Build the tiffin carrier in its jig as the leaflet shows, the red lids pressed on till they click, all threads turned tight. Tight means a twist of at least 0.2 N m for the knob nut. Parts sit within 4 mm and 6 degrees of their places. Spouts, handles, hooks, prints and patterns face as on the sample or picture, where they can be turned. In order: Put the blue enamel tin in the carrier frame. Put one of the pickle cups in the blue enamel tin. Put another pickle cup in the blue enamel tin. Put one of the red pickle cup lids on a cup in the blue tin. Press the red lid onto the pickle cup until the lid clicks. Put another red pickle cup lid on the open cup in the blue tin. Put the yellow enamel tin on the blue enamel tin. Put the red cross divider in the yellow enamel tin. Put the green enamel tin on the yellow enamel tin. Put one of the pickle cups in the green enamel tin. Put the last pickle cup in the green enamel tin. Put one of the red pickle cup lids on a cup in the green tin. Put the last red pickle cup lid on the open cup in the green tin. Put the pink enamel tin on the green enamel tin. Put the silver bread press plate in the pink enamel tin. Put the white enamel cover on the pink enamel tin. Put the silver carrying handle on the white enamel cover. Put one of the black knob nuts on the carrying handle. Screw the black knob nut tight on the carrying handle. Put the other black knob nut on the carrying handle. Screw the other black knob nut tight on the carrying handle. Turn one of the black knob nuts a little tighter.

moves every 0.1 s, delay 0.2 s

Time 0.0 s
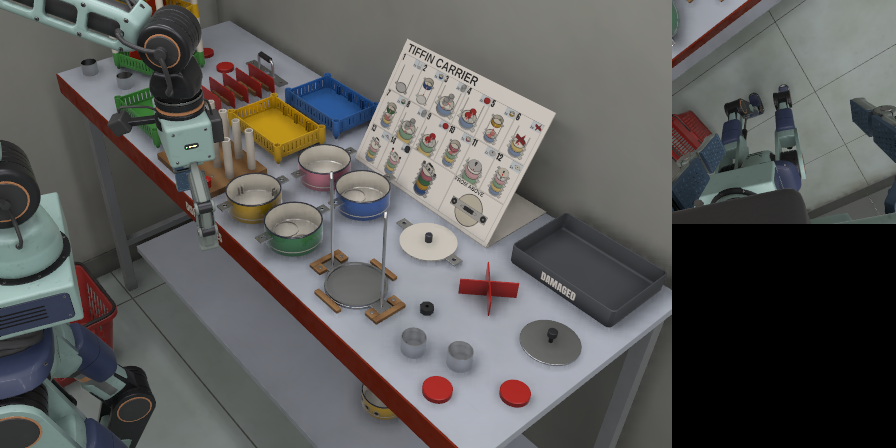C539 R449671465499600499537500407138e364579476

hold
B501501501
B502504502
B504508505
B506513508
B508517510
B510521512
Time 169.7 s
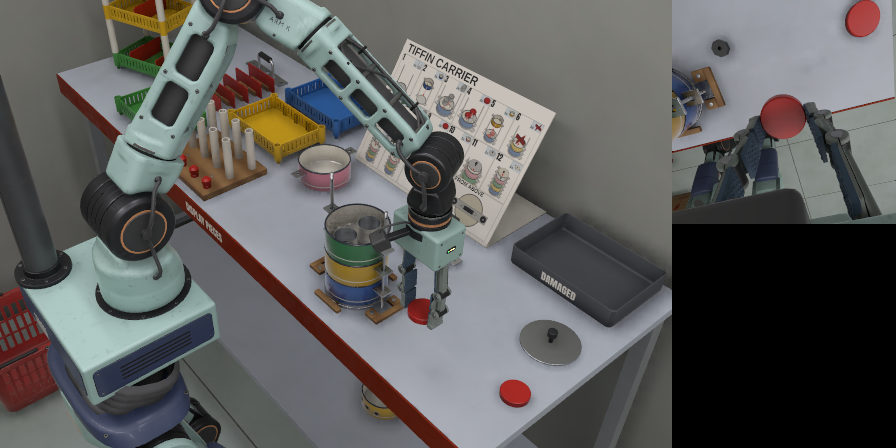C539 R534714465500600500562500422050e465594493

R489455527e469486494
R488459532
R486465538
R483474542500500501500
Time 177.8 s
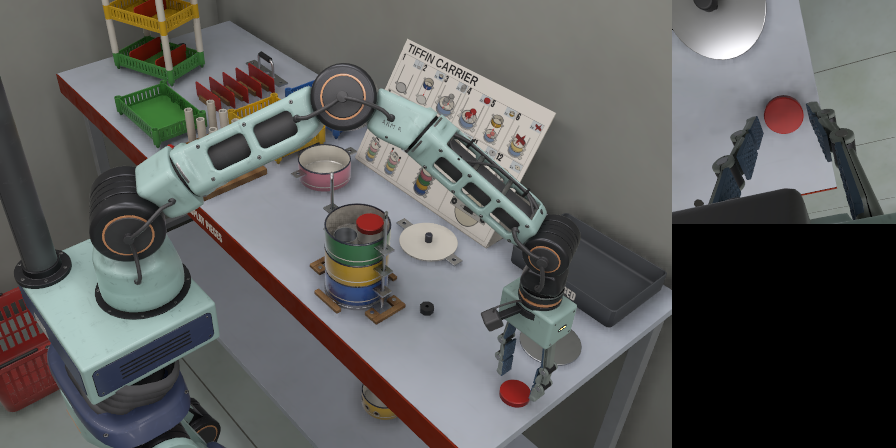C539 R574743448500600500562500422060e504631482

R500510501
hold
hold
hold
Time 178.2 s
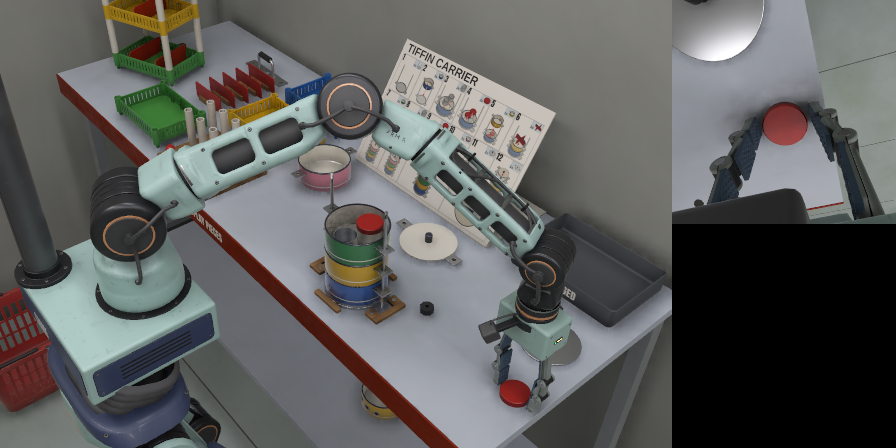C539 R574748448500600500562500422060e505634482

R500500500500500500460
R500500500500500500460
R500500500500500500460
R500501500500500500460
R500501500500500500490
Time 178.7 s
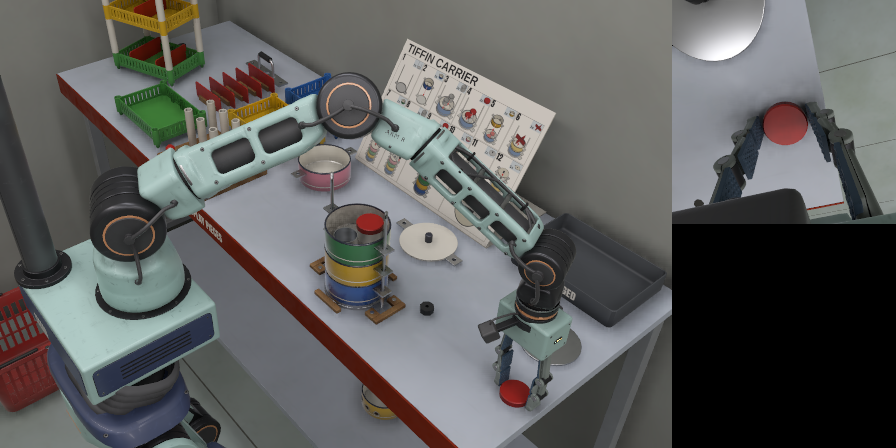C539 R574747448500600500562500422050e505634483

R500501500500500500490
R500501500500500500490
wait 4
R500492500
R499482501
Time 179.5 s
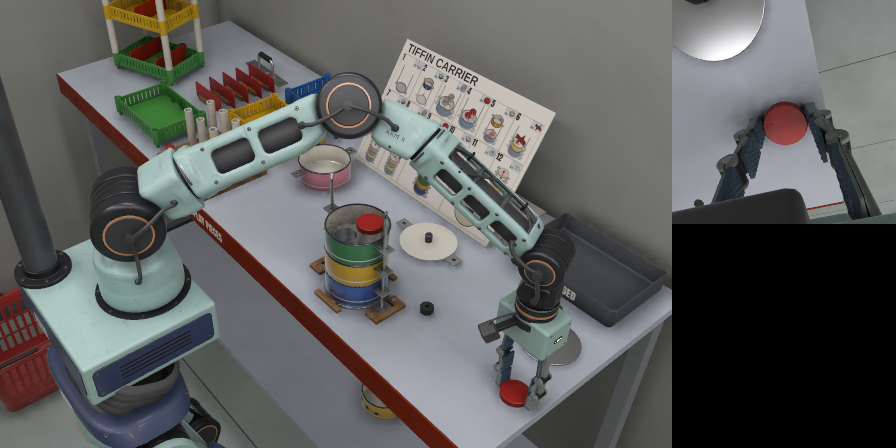C539 R574747448500600500562500422049e505634483

R494468505
R489460509
R482458516
R475462521
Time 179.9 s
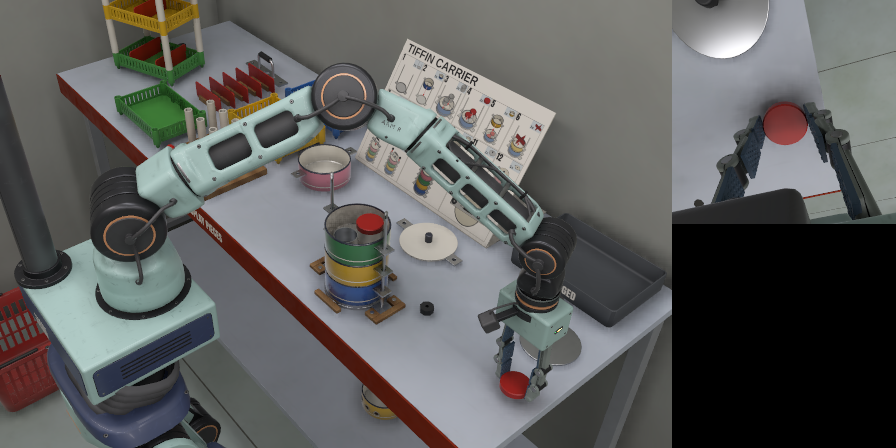C539 R573740449500600500562500422049e503629483

R471465524e471468519
R471467525e469471518
R470467526e467471515
R469467526
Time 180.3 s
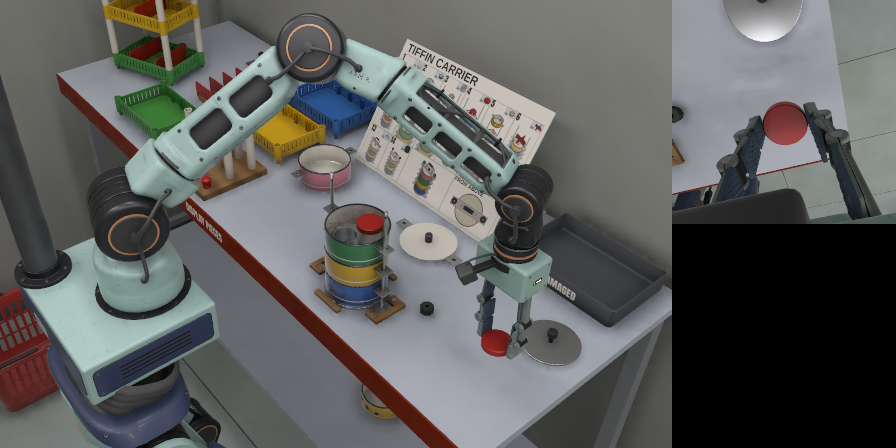C539 R562721458501600500562499422049e487610492

R469466526
R470467526
R470467526
R470467526
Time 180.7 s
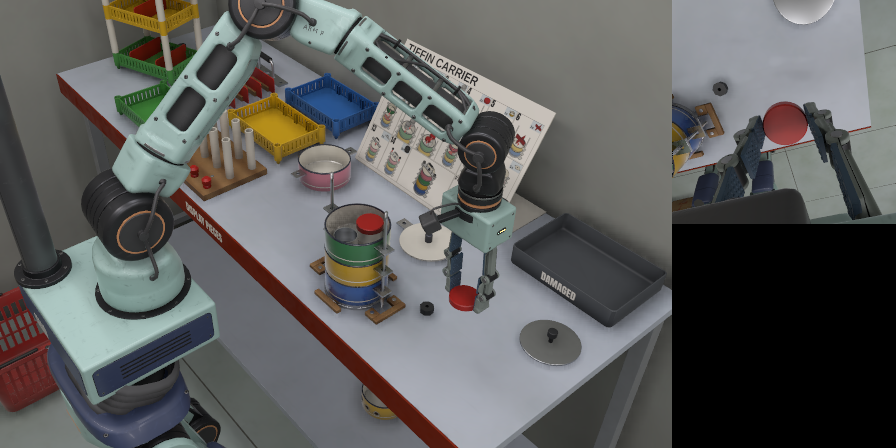C539 R551709468501600500562499422049e475601495

R470467525
R469467526e462482493
R468470527500500502500
R466473529
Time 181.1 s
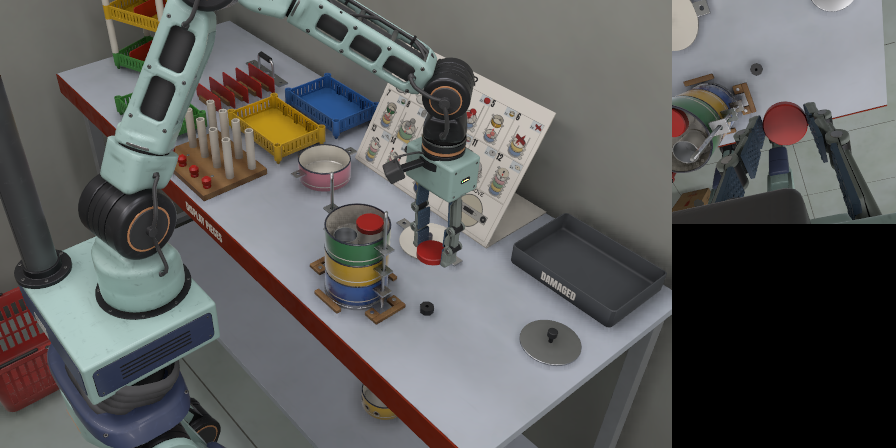C539 R538694480501600500562499422049e457590494

R465479530
R463487531
R462497533
R463506532
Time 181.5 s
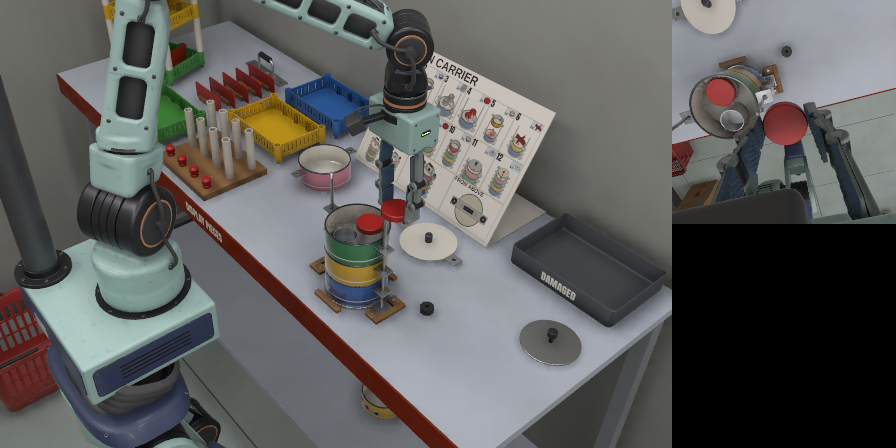C539 R524683492500600499562499422049e440583486

R469521527
R478535519501500501500
R488542511
R496540504
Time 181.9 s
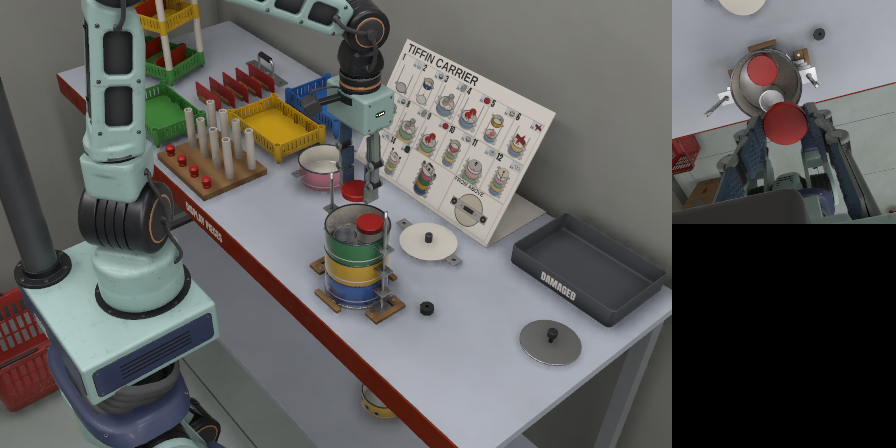C539 R508685505500600499562499422049e433580477

R500531500
R501519500e504504516
R500508500
hold
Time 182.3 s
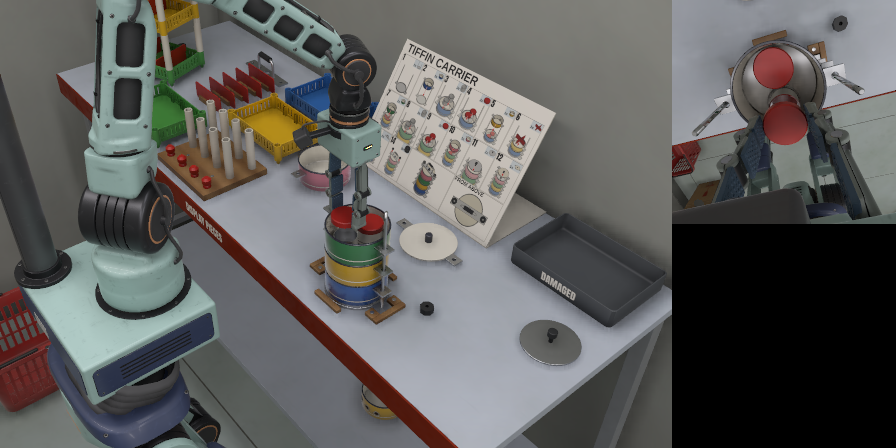C539 R505702508499600500562500422049e436582487

hold
hold
hold
R501507500
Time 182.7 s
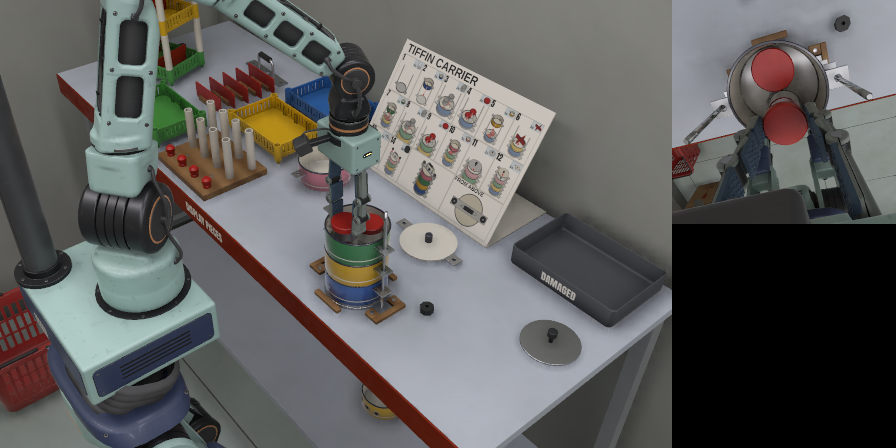C539 R505704508499600500562500422049e436583489

R501514500
R501515501
R500513500
R500511500
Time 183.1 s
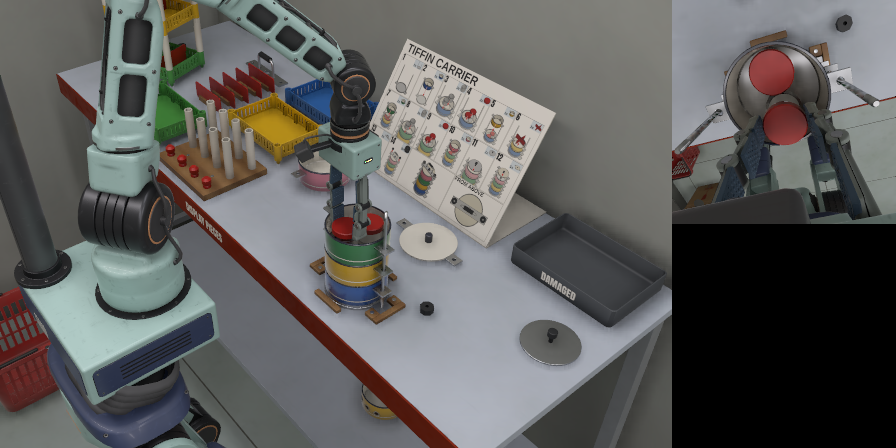C539 R506708508499600500562500422049e438584491

R500510500
R500512499
R501514499
R501513499
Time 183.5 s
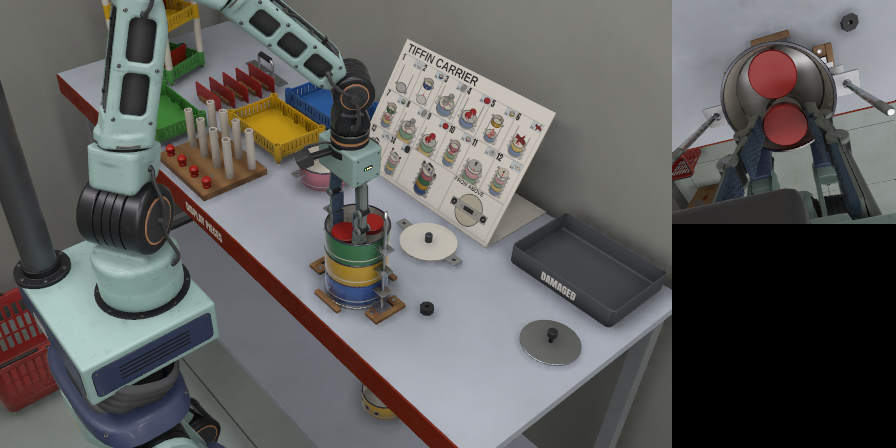C539 R505711509499600502562502422050e440585494

hold
hold
R499504500
R500500499
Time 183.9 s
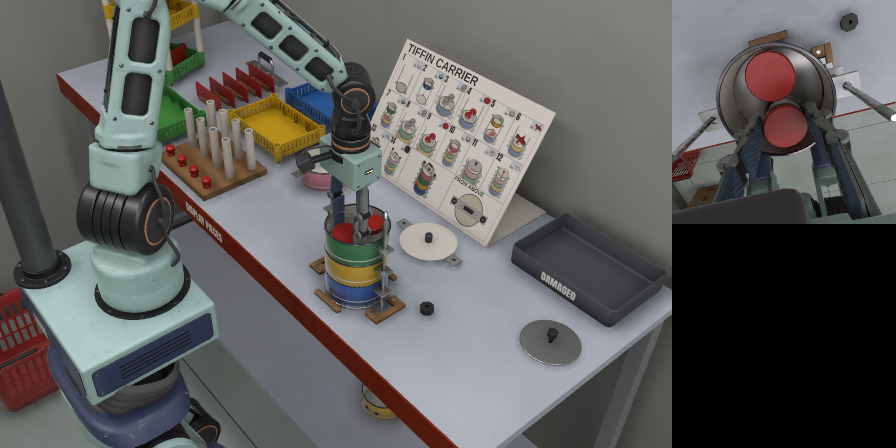C539 R506712508499600501562501422050e440585495

R499499500
hold
hold
R500500501
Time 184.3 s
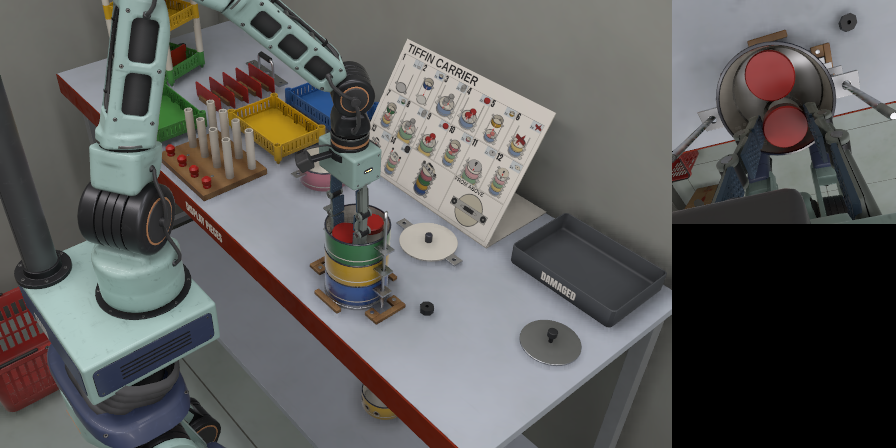C539 R506712508499600500562500422050e440585494

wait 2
R500503500
R500506500
R500509500
R499511501
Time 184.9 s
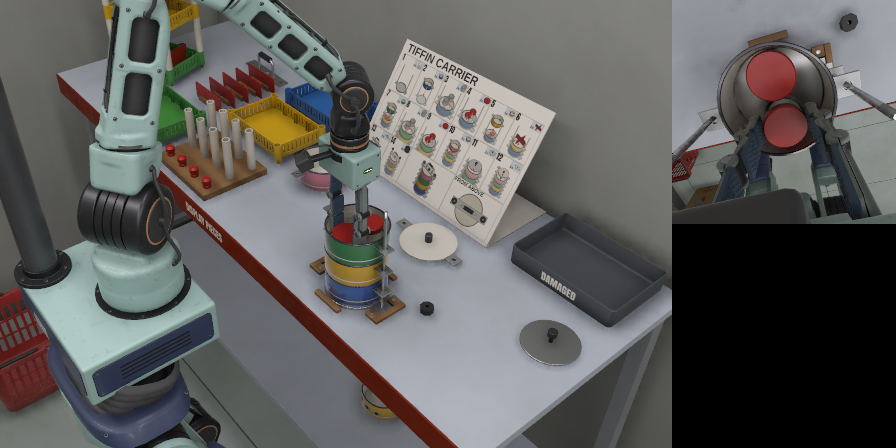C539 R506712508500600500562500422050e440585495

R499510501
hold
hold
hold
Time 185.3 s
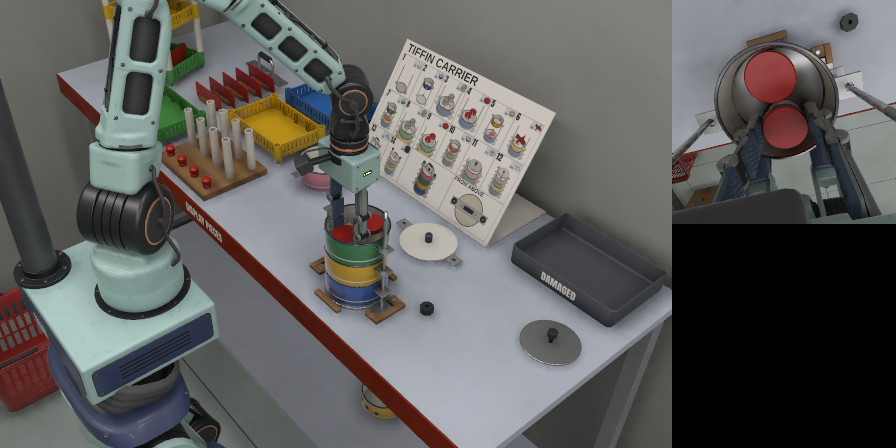C539 R506714508500600500562500422049e440586496

R501500500500500500500
hold
hold
hold
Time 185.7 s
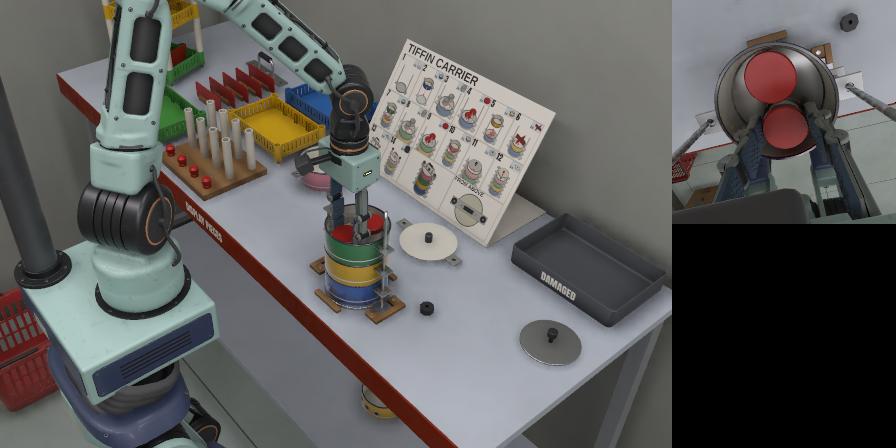C539 R506714508500600500562500422049e440586496

R500501500500500500510
R500501500500500500507
hold
hold
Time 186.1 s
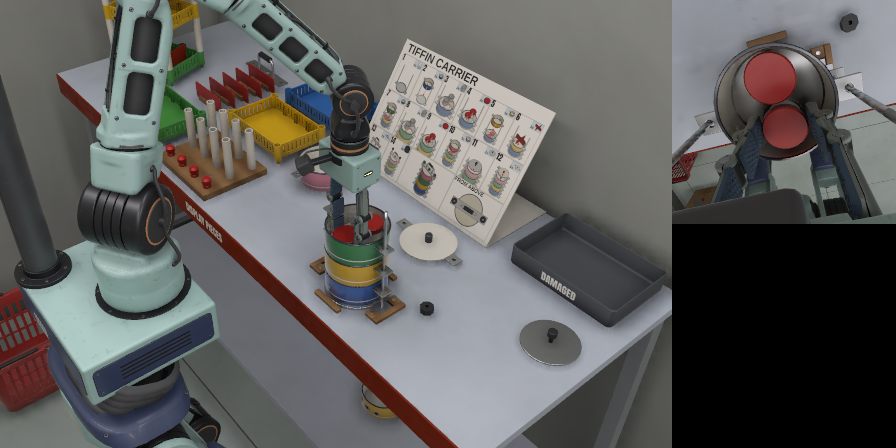C539 R506714508500600500562500422057e441586496

hold
R499496500
R499490500
R499477500
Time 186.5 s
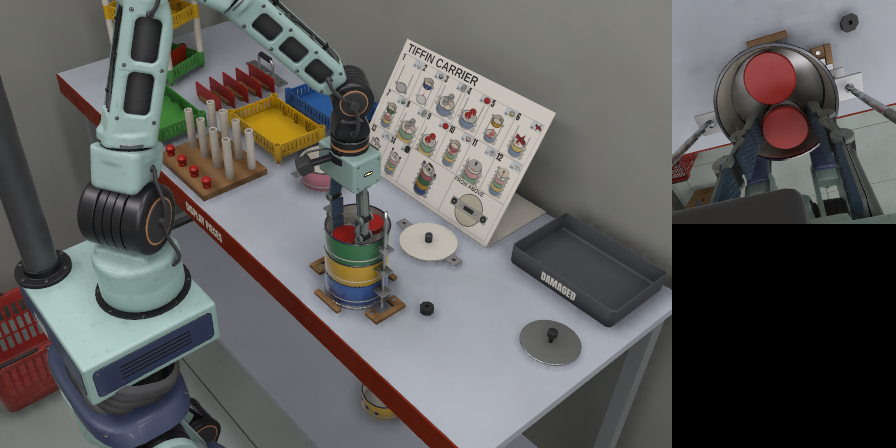C539 R506714508500600500562500422056e441586496

R500464500500501501500
R502454501500505501500
R504452502500510501500
R512458508500514500500
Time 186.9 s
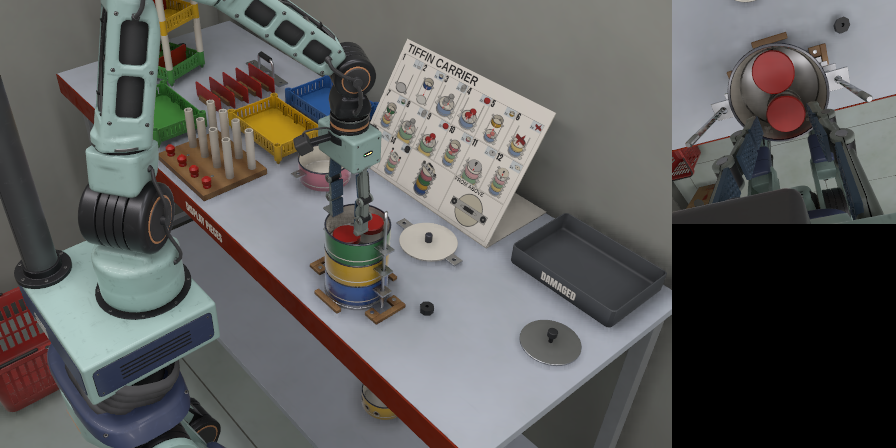C539 R506702509500600500561500421056e437583489

R520469514500515500500
R521483515499512501500
R518493512500508501500
R510499507500504500500
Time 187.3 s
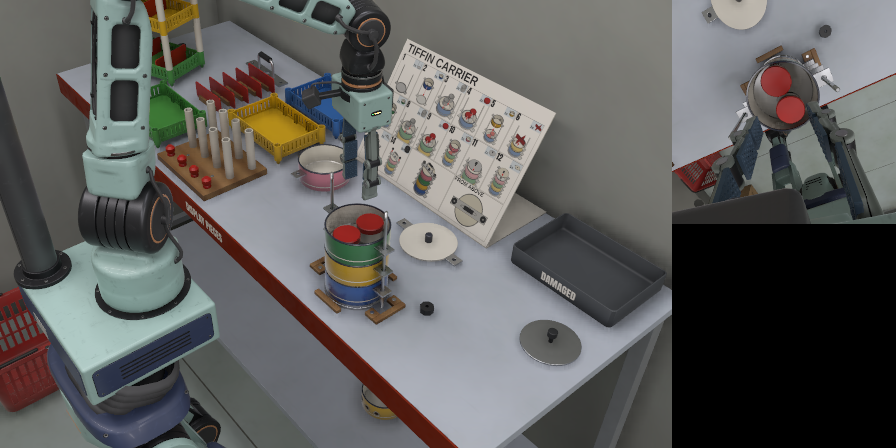C539 R513685513500600500543500410056e436582487

hold
hold
hold
R498500508500501500540
